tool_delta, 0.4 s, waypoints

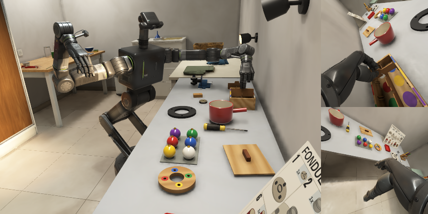R -368 235 1126, 0 100 0, 73 0 -68, 96, tips 15 -12 123, 21 106 124, 4 106 125, -13 107 122, -28 104 102. L 458 416 1364, -1 100 -8, 27 8 96, 0, tips 15 -40 124, 24 -53 125, 7 -53 125, -11 -43 56, -22 -42 51. Base. Camera 1316, -2 35 93, 100 5 0

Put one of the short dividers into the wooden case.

R500500500500500500500 L500501515t502485495i499506498m499508496r500500500l500500500 B500500500
